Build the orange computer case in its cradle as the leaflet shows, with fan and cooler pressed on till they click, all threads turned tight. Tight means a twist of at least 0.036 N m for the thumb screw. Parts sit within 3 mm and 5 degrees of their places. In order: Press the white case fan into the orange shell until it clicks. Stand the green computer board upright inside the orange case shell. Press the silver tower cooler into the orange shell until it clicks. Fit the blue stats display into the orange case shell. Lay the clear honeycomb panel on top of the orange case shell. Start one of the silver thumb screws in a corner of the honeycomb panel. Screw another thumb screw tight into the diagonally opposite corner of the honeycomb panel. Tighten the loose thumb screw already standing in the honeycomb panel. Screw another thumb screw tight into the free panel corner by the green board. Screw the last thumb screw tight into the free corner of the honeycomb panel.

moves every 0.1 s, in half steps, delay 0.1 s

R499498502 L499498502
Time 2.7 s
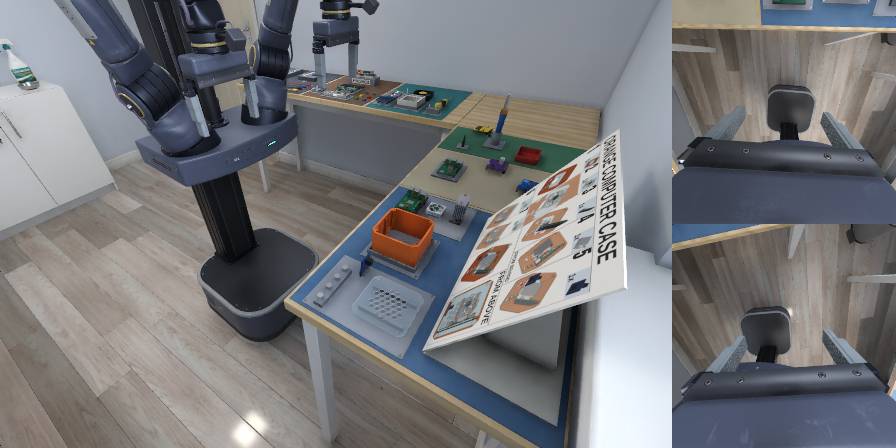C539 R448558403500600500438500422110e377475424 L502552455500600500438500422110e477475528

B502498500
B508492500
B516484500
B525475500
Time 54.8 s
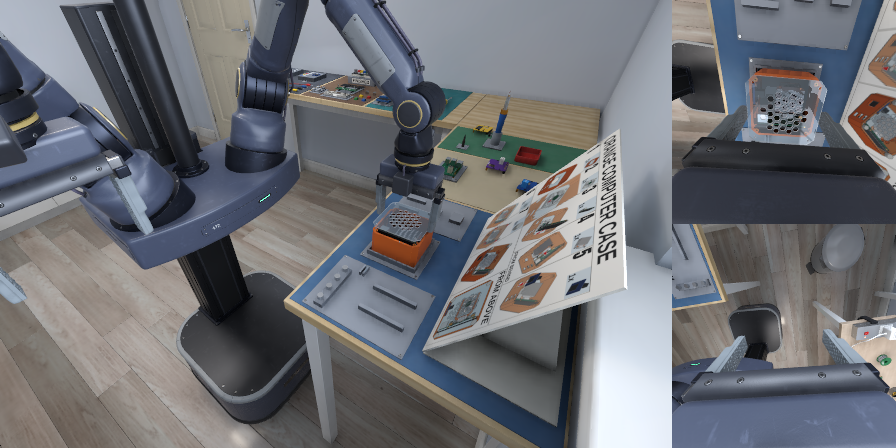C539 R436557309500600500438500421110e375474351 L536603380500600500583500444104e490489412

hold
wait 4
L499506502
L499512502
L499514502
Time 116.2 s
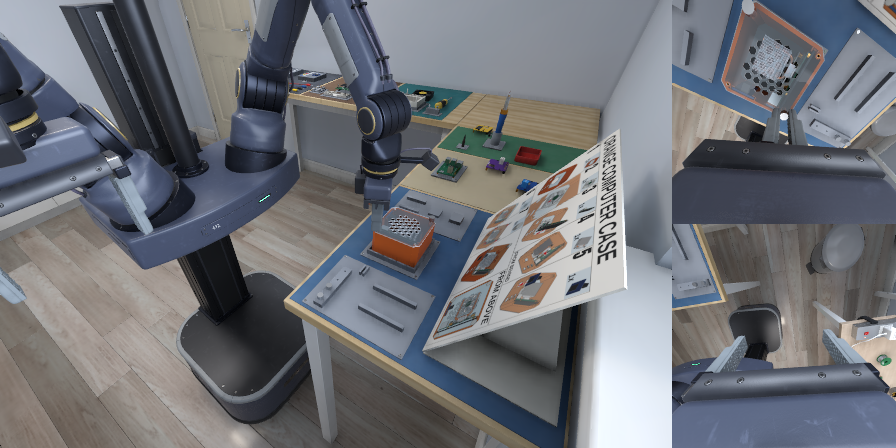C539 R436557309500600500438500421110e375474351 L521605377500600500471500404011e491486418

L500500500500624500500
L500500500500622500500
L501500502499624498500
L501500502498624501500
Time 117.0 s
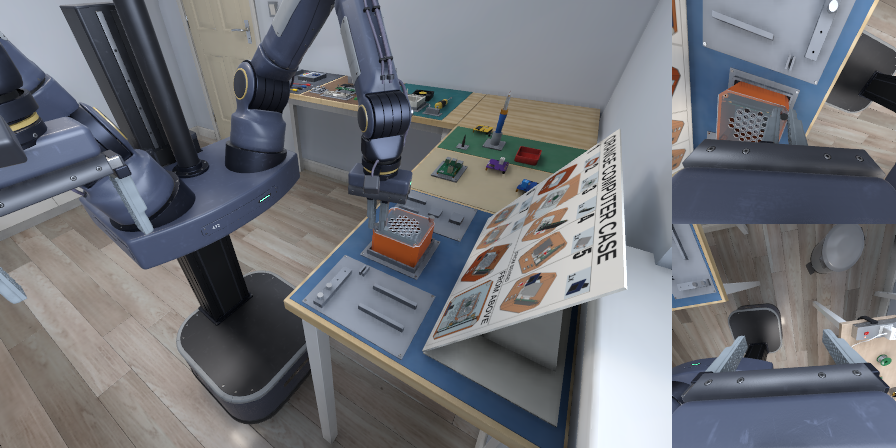C539 R436557309500600500438500421110e375474351 L521605377500600500411500546011e505490430

L499500502500624500500
L499500502500624500500
L499500502500622500500
L498498501500624500500
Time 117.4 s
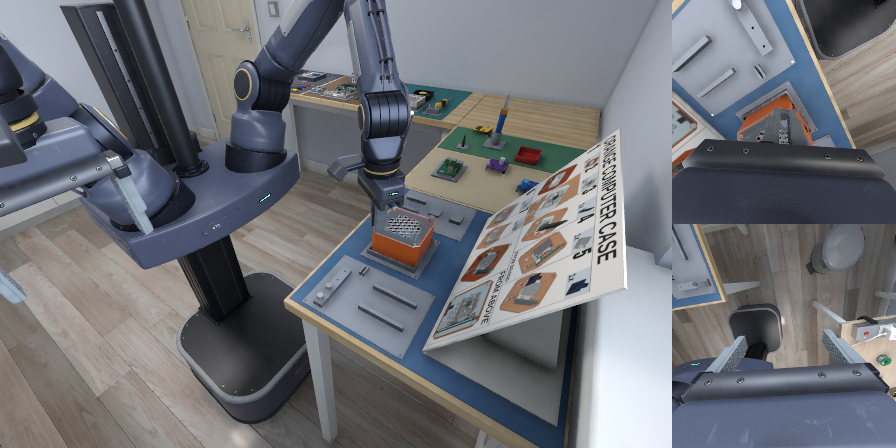C539 R436557309500600500438500421110e375474351 L521605377500600500479500598011e511494435

L498498501500622500500
L499498502500620500500
L499498502500608500500
L499498502500588500510
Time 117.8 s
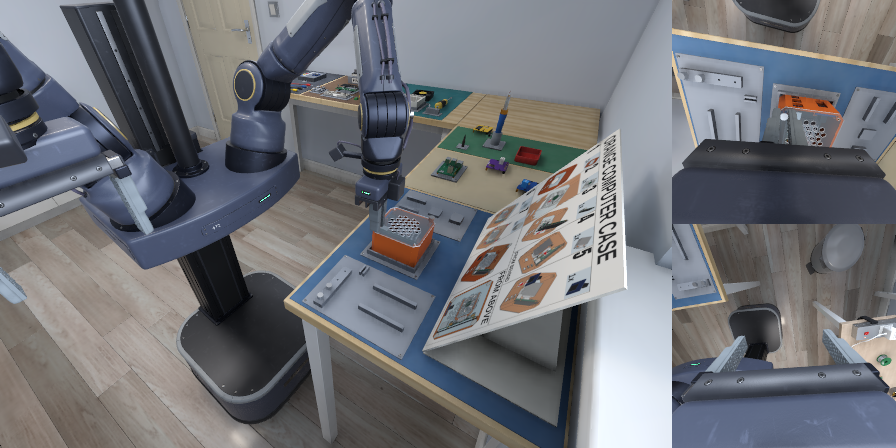C539 R436557309500600500438500421110e375474351 L521605377500600500559500581011e516498439

L498498501500550500505
L498498501500506500500
L499500502500450500500
L499500502500404500500
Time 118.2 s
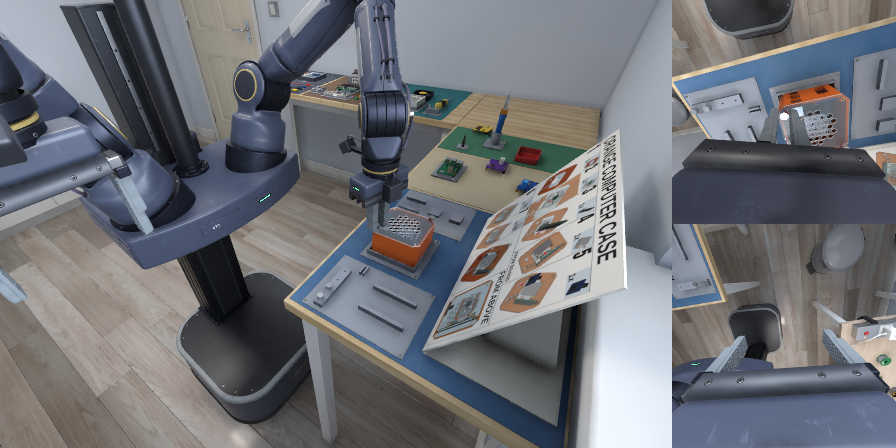C539 R436557309500600500438500421110e375474351 L521605377500600500577500564016e518500440

L498498501500382500500
L498498501500380500500
L501498502498378501500
L499498502498378501500
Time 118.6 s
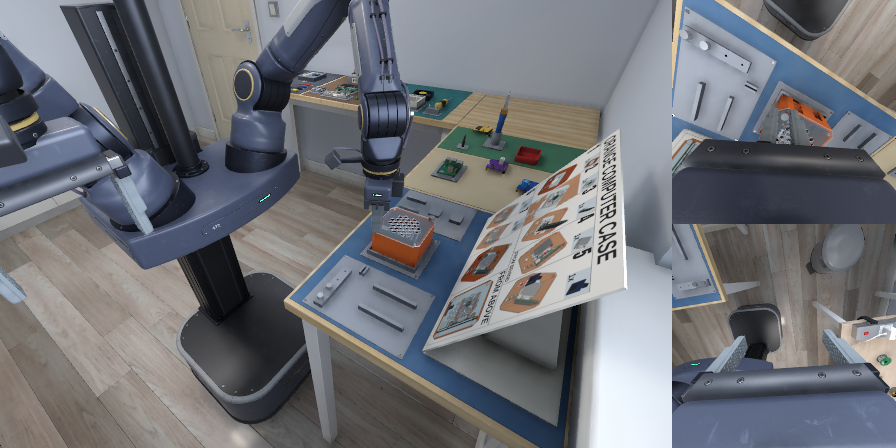C539 R436557309500600500438500421110e375474351 L521605377500600500507500600016e514496437

L499498502500378500500
L498500501500378500500
L500500500500378500500
L499498502500380500500
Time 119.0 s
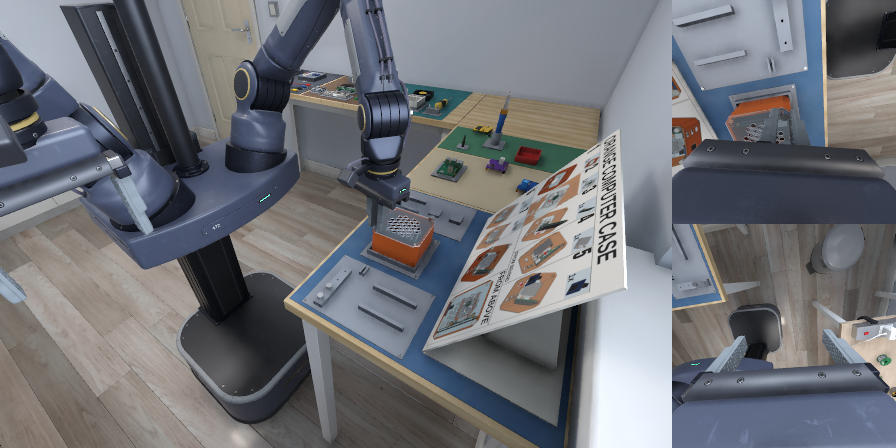C539 R436557309500600500438500421110e375474351 L521605377500600500428500570016e508492433

L499498502500378500500
L499498502500376500500
L499500502500376500500
L499498502500378500500
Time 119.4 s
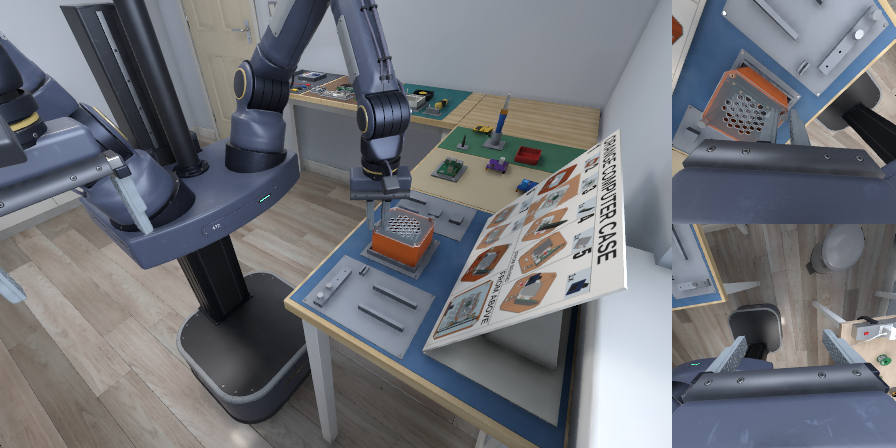C539 R436557309500600500438500421110e375474351 L521605377500600500400500490016e502489428

L498498501500380500500
L500498500498380501500
L501500502500380500500
L499500502500378500500
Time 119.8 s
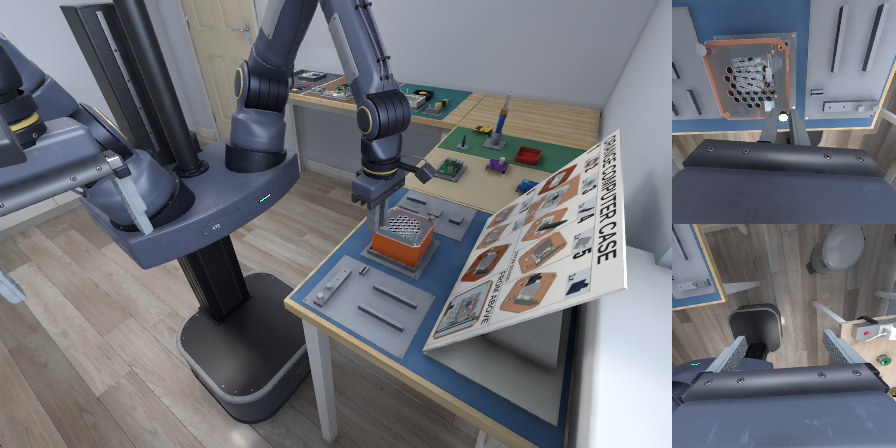C539 R436557309500600500438500421110e375474351 L521605377500600500443500418016e496487422

L498498501500380500500
L499498502500376500500
L501498502500378500500
L499500502500378500500
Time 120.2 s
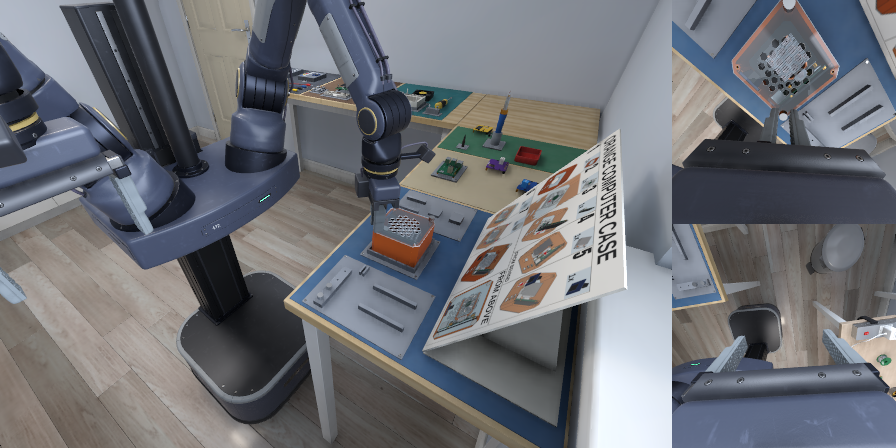C539 R436557309500600500438500421110e375474351 L521605377500600500524500403016e489486416

L499500502500376500500
L499500502500380500500
L501498502499378498500
L501498502499380498500
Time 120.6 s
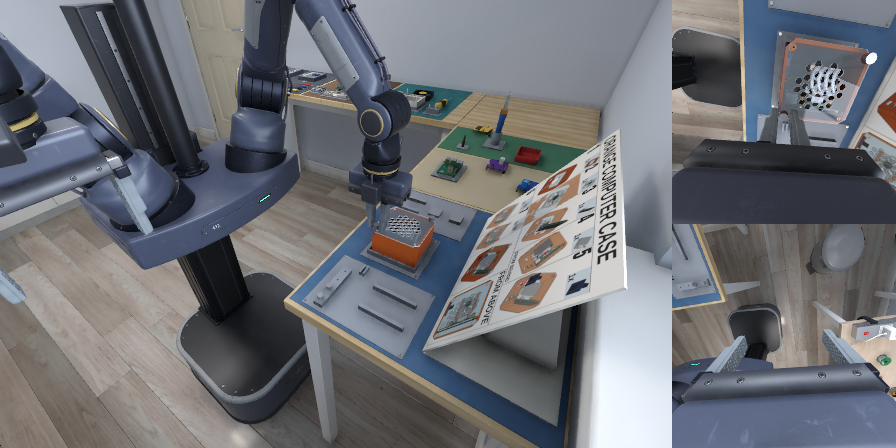C539 R436557309500600500438500421110e375474351 L521605377500600500590500457016e481487409

L499500502500380500500
L498500501498380501500
L498498501500378500500
L499498502500386500492
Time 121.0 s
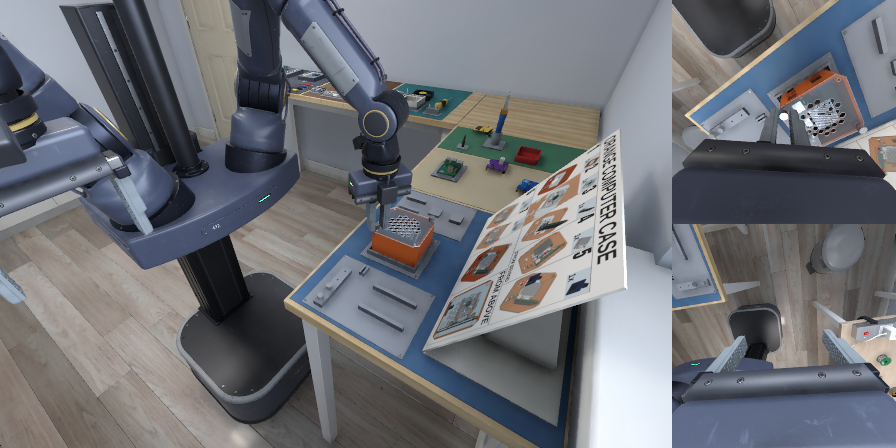C539 R436557309500600500438500421110e375474351 L521605377500600500591500540016e472490401

L499500502500420500500
L501500502500456500500
L501500504500482500500
L501498502
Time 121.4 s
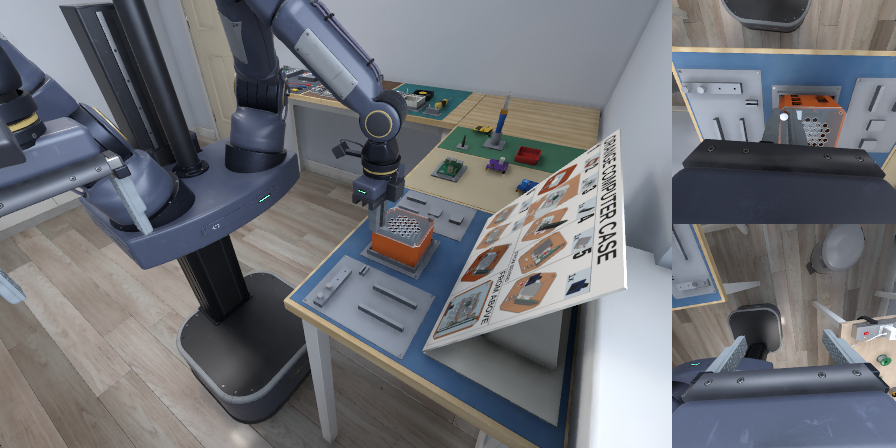C539 R436557309500600500438500421110e375474351 L521605377500600500561500579011e467493396

hold
hold
L499498502500502500490
hold
hold
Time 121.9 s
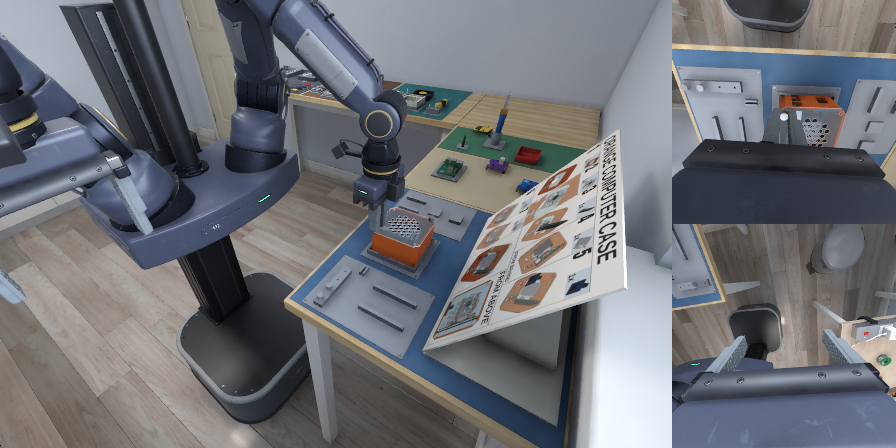C539 R436557309500600500438500421110e375474351 L521605377500600500560500580011e466493396

L499498502500518500500
L499498502500540500500
L501498502500576500500
L501498502500604500500
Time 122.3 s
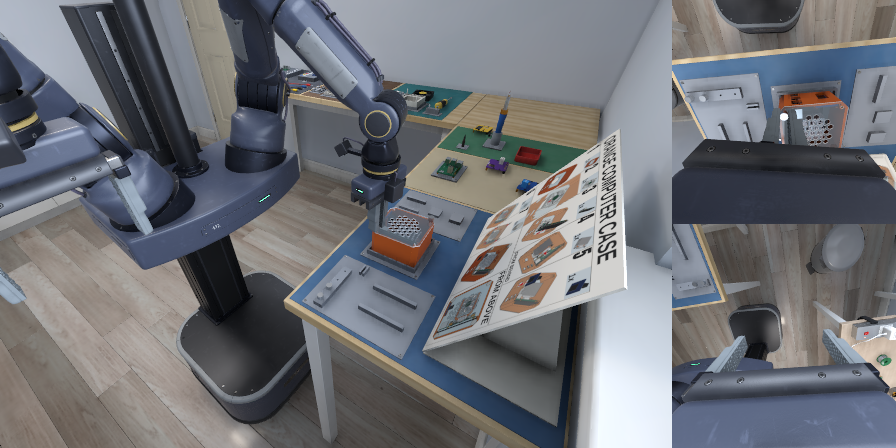C539 R436557309500600500438500421110e375474351 L521605377500600500574500567011e467492397

L501498502500618500500
L499498502500622500500
L499498502498624501500
L499498502498624501500
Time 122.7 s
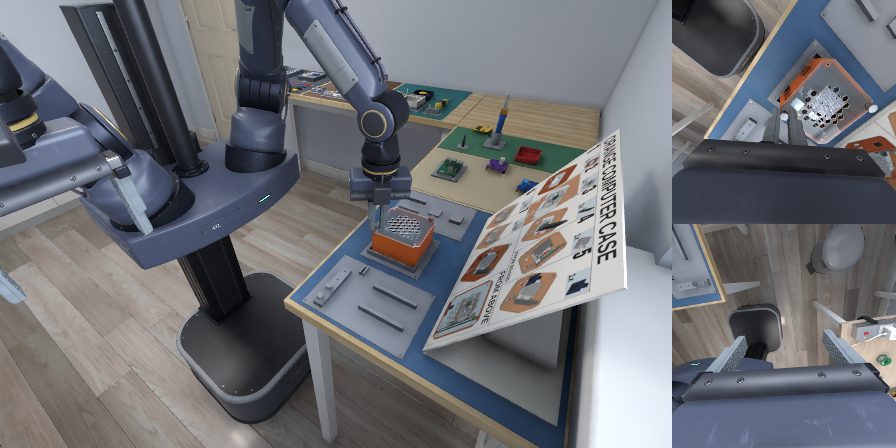C539 R436557309500600500438500421110e375474351 L521605377500600500599500489011e475488404

L501498502500624500500
L501500502500622500500
L501498502500624500500
L501498502500624500500
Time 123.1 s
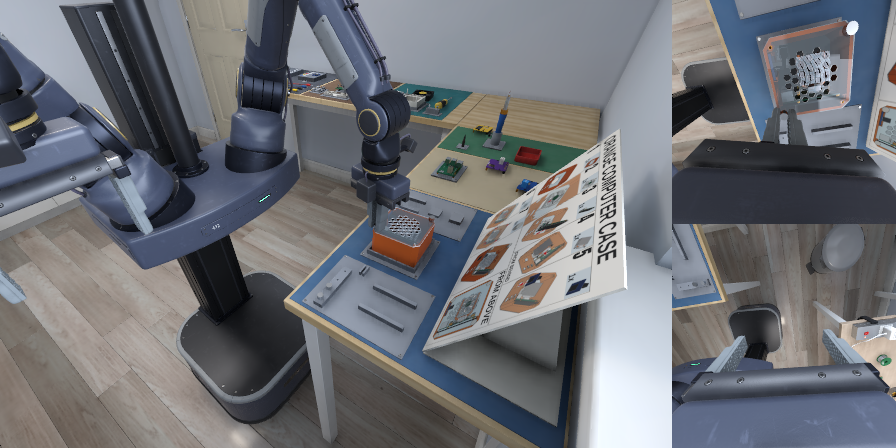C539 R436557309500600500438500421110e375474351 L521605377500600500555500416011e483486411

L501500502500622500500
L501500502498622501500
L500500500500622500500
L500500500500622500500
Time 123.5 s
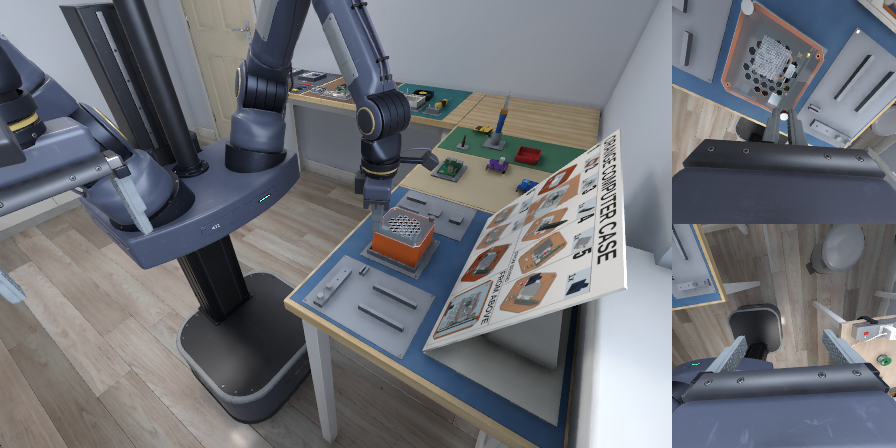C539 R436557309500600500438500421110e375474351 L521605377500600500470500405011e491486418

L501500502500620500500
L501500502500624500500
L501500502500626500500
L501500502500626500500
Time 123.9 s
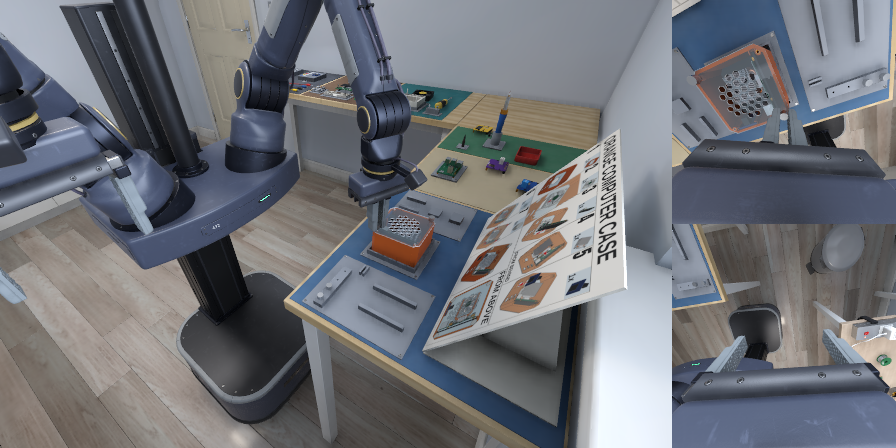C539 R436557309500600500438500421110e375474351 L521605377500600500408500461011e499488424

L501500502500622500500
L500500500500624500500
L498500501500624500500
L499500502500624500500
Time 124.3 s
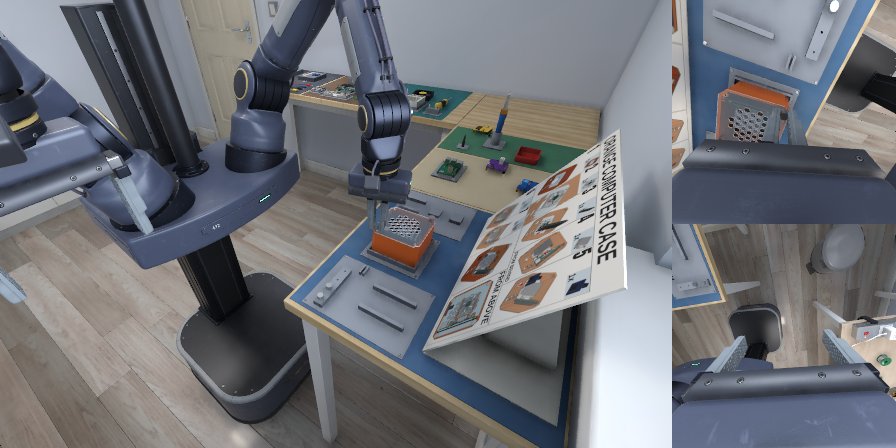C539 R436557309500600500438500421110e375474351 L521605377500600500411500546011e505490430

L499500502500622500500
L499500502500624500500
L499500502500624500500
L499500502500624500500
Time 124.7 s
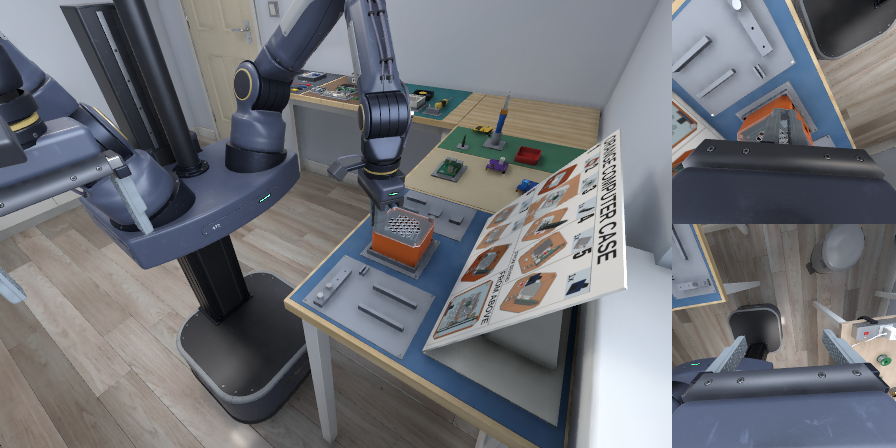C539 R436557309500600500438500421110e375474351 L521605377500600500478500598011e511494435

L499500502500624500500
L498498501500620500500
L498498501500608500500
L499498502500588500510
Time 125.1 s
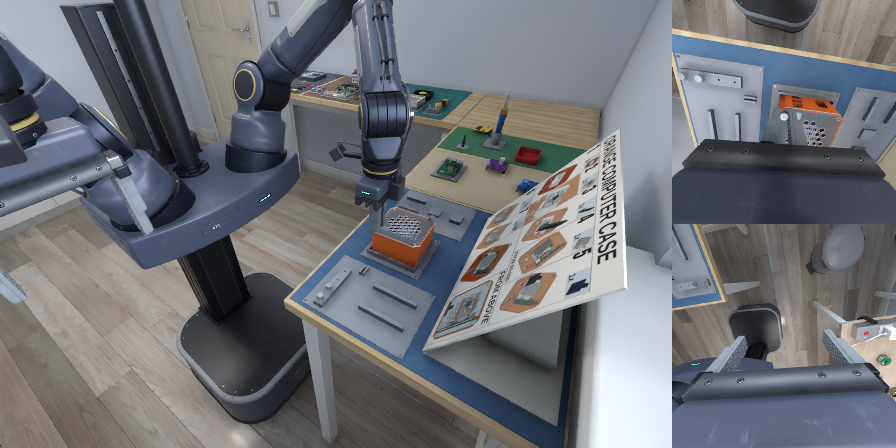C539 R436557309500600500438500421110e375474351 L521605377500600500559500580011e516498439

L499498502500550500506
L499498502500506500500
L498500501500450500500
L498498501500404500500
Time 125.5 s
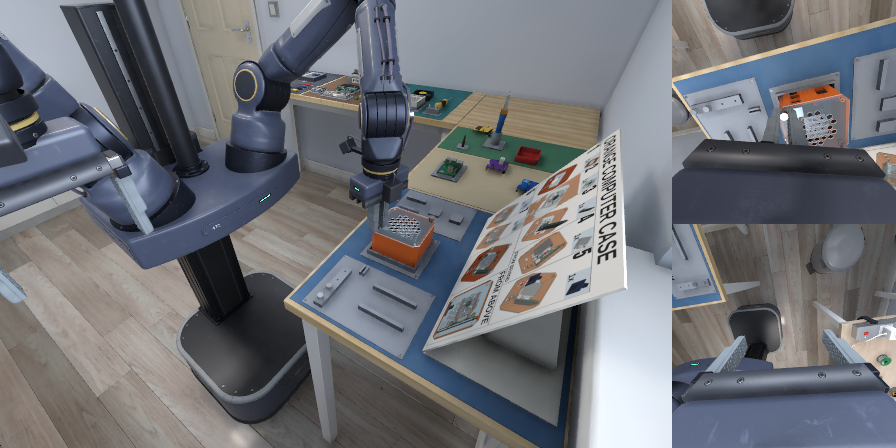C539 R436557309500600500438500421110e375474351 L521605377500600500578500563013e519500441

L498498501500380500500
L501498502500378500500
L501500502500376500500
L501498502500376500500
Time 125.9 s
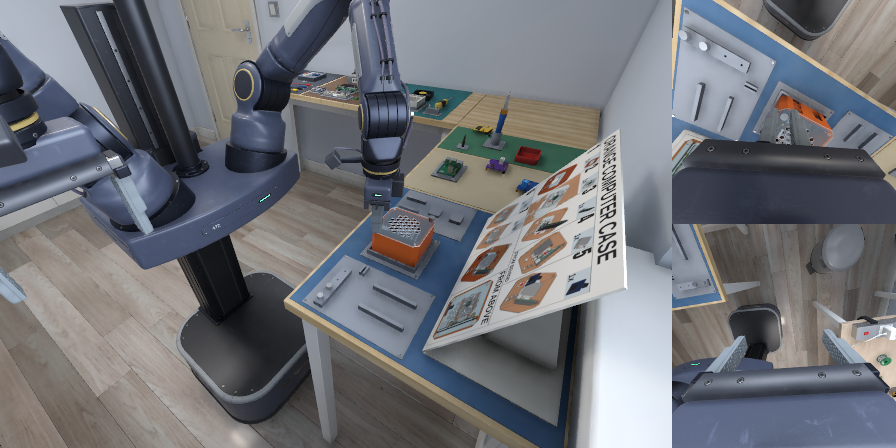C539 R436557309500600500438500421110e375474351 L521605377500600500507500600017e514496437

L498498501500376500500
L498498501500378500500
L498498501500378500500
L499498502500378500500
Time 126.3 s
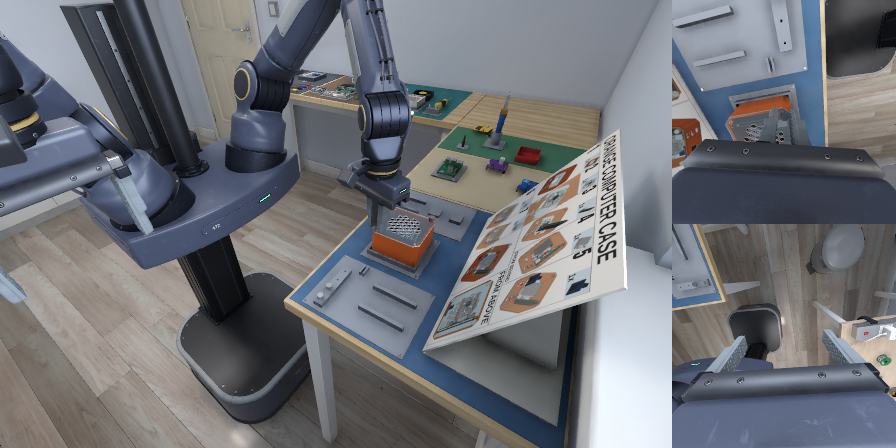C539 R436557309500600500438500421110e375474351 L521605377500600500428500570017e509492433

L499498502500378500500
L499500502500380500500
L501500502500378500500
L499500502500376500500
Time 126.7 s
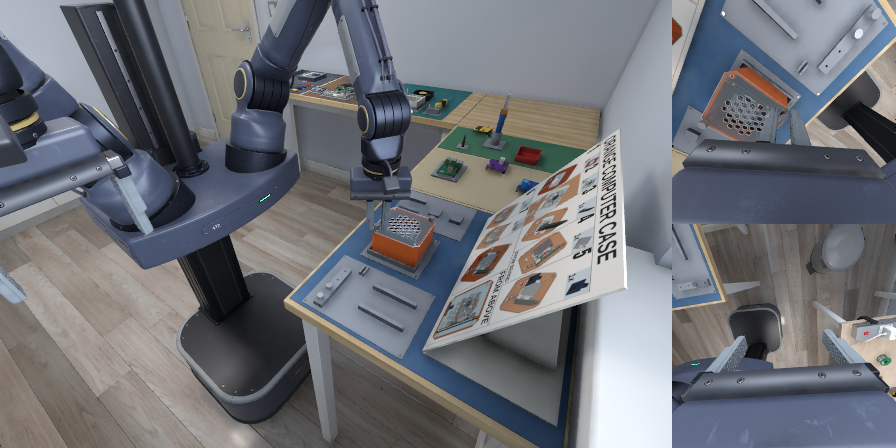C539 R436557309500600500438500421110e375474351 L521605377500600500400500491017e503489428

L498498501500378500500
L498498501500380500500
L501498502500380500500
L499500502500378500500
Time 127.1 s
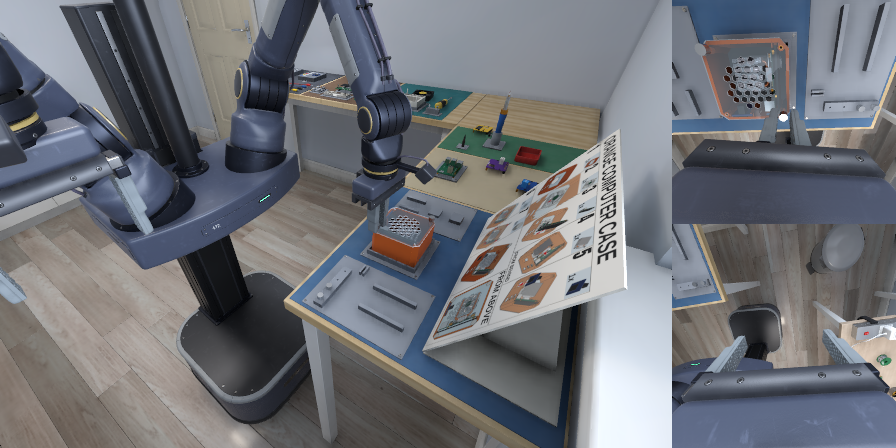C539 R436557309500600500438500421110e375474351 L521605377500600500442500418017e496487422

L499500502500378500500
L499498502500380500500
L501498502500380500500
L499500502500378500500
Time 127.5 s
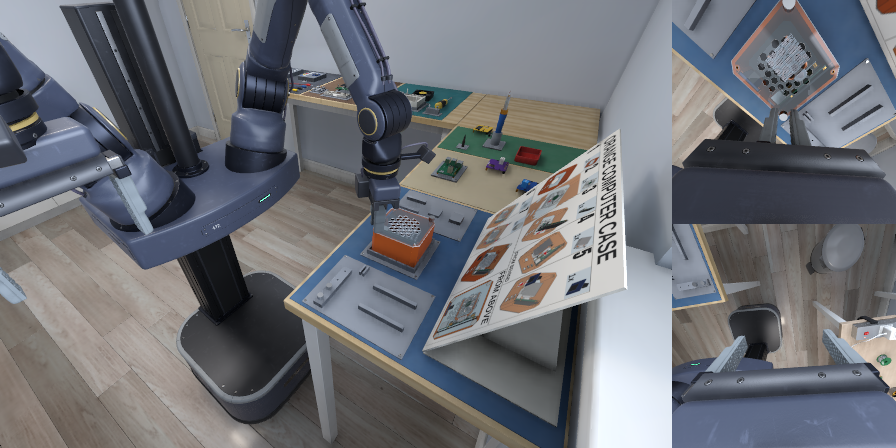C539 R436557309500600500438500421110e375474351 L521605377500600500525500403017e489486416

L499500502500378500500
L499498502500376500500
L500498500500380500500
L500500500500378500500
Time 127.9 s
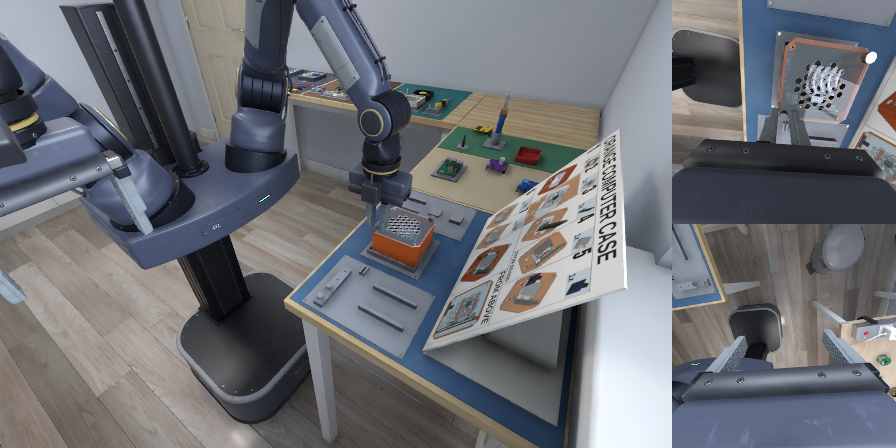C539 R436557309500600500438500421110e375474351 L521605377500600500590500456017e481487409

L499500502500378500500
L499498502500378500500
L499498502500380500500
L499500502500384500491
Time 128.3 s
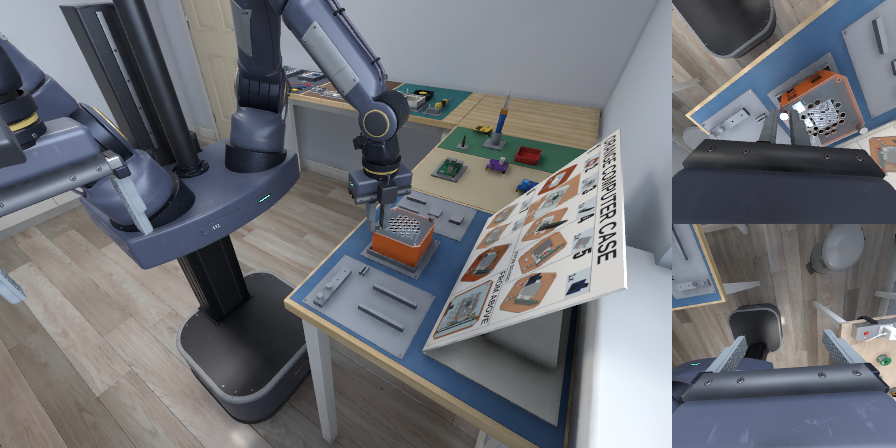C539 R436557309500600500438500421110e375474351 L521605377499600500592501539017e473489402

L499500502500416500500
L501498502500454500500
L501498502
hold
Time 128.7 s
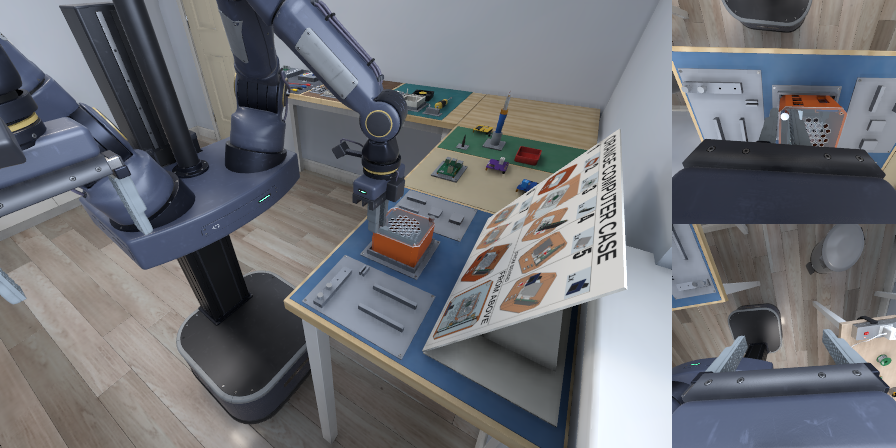C539 R436557309500600500438500421110e375474351 L521605377500600500561500580011e467493396

L499500502500500500500
hold
hold
L499500502500500500490
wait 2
L499500502500518500500
L499500502500540500500
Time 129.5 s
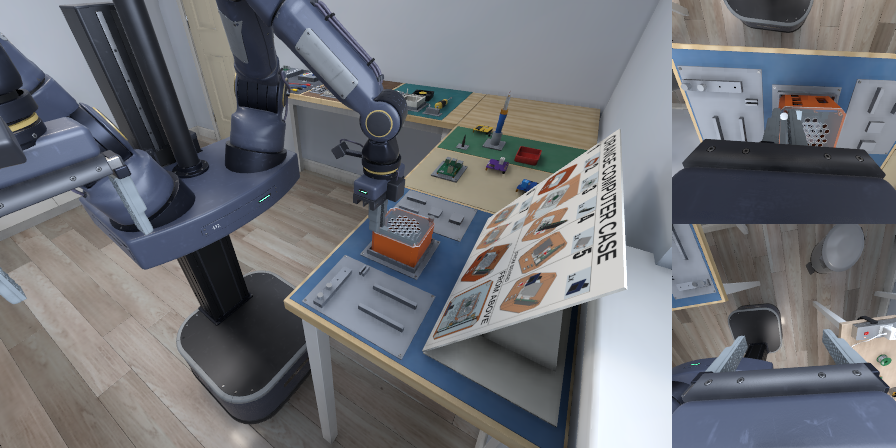C539 R436557309500600500438500421110e375474351 L521605377500600500561500579010e467493396

L499500502500576500500
L499500504500604500500
L501500504500620500500
L501500504500624500500
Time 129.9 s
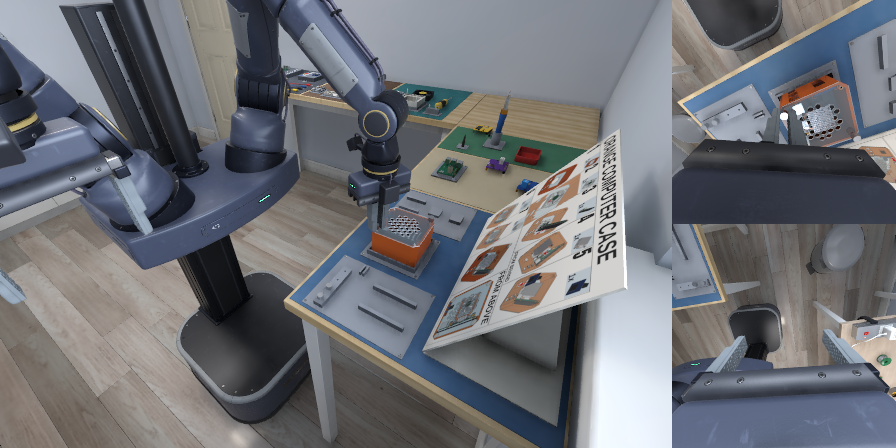C539 R436557309500600500438500421110e375474351 L521605377500600500594500533010e471490400

L501500502500624500500
L501500502498624501500
L501500502498624501500
L501500502500622500500
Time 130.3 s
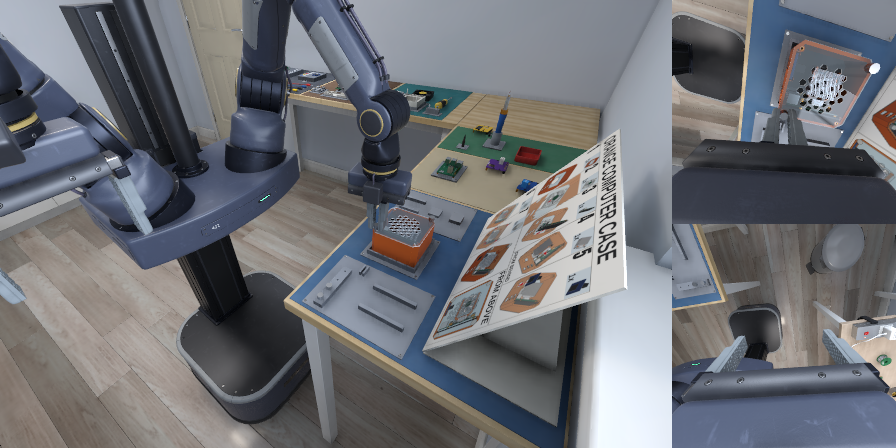C539 R436557309500600500438500421110e375474351 L521605377500600500585500447010e480487408

L501500502500622500500
L501500502500624500500
L501500502500622500500
L501500502498626501500
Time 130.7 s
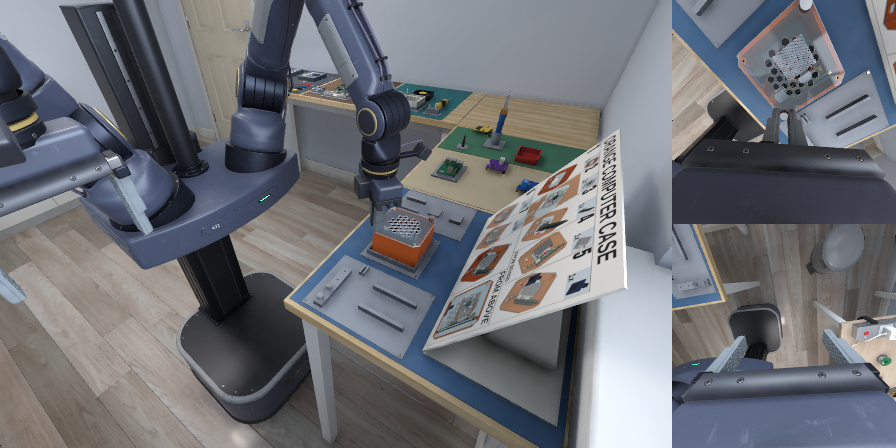C539 R436557309500600500438500421110e375474351 L521605377500600500515500401010e487486415

L501500502498624501500
L500500500500624500500
L500500500500624500500
L500500500500622500500
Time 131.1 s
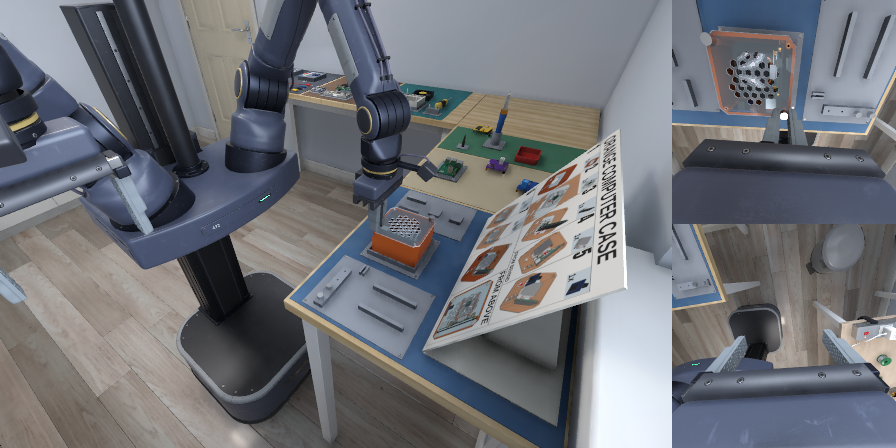C539 R436557309500600500438500421110e375474351 L521605377500600500434500425010e495487422

L502500501500626500500
L501500502500622500500
L501500502498622501500
L500500500498622501500
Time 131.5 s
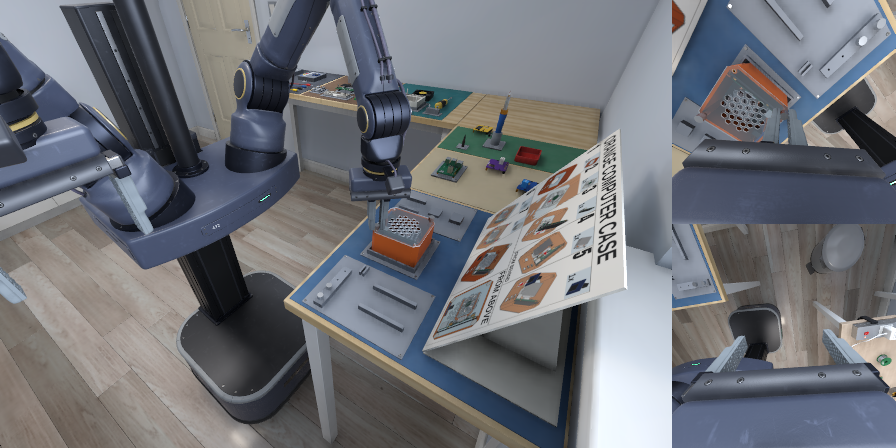C539 R436557309500600500438500421110e375474351 L521605377500600500400500504010e502489427

L500500500500622500500
L500500500500622500500
L501500502500624500500
L499500502500624500500
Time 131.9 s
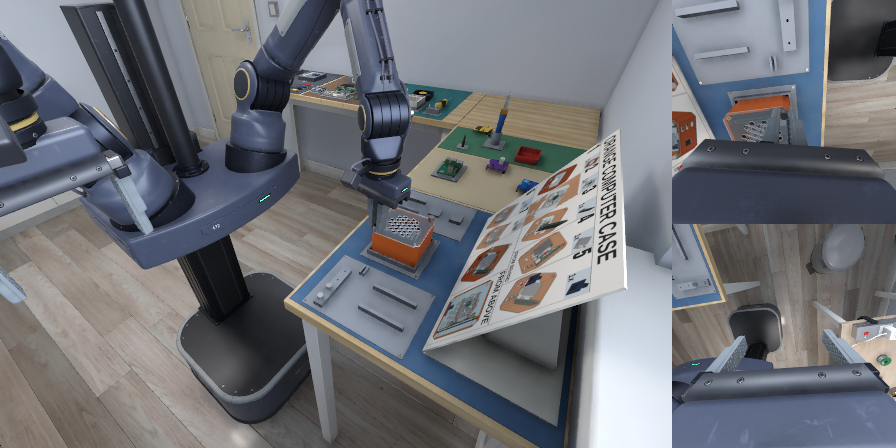C539 R436557309500600500438500421110e375474351 L521605377500600500439500579010e509492433

L498500501500624500500
L498500501500622500500
L499500502500624500500
L499500502500622500500
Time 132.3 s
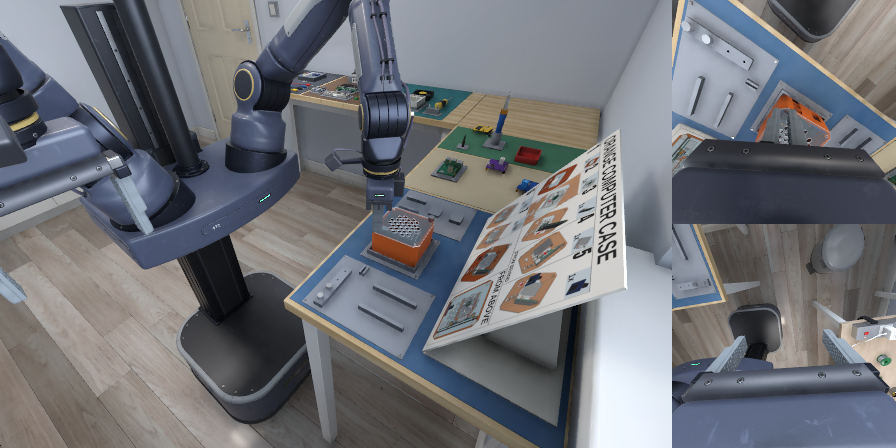C539 R436557309500600500438500421110e375474351 L521605377500600500522500598010e514496437

L499500502500608500500
L499500502500586500510
L499500502500548500506
L499500502500504500500
